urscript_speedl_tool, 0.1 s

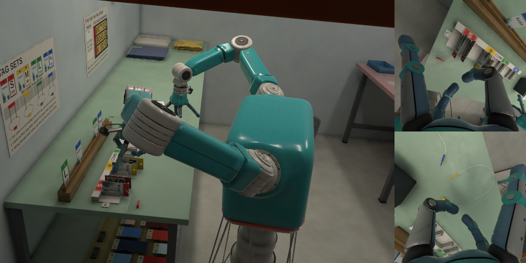R -32 705 1466, -4 100 1, 24 2 -97, 13, tips 0 -13 111, 96 0 108, 0 13 111, -96 0 109. L -164 602 978, -15 96 22, -94 -21 26, 13, tips 0 13 111, 93 0 111, 0 -13 111, -93 0 111. Base. Camera 788, 4 46 89, 100 -8 0

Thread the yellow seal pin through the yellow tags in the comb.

speedl(in_tool([0.029, -0.063, 0.037, -0.04, 0.06, 0.35]), a=5) # right
rq_move(229) # right
set_thumb([0.000, 0.000, 0.000]) # right
set_index([0.000, 0.000, 0.000]) # right
set_middle([0.000, 0.000, 0.000]) # right
set_ring([0.000, 0.000, 0.000]) # right
speedl(in_tool([0.000, 0.000, 0.000, 0.00, 0.00, 0.00]), a=5) # left
rq_move(228) # left
set_thumb([0.000, 0.000, 0.000]) # left
set_index([0.000, 0.000, 0.000]) # left
set_middle([0.000, 0.000, 0.000]) # left
set_ring([0.000, 0.000, 0.000]) # left
set_base([0.000, 0.000, 0.00])
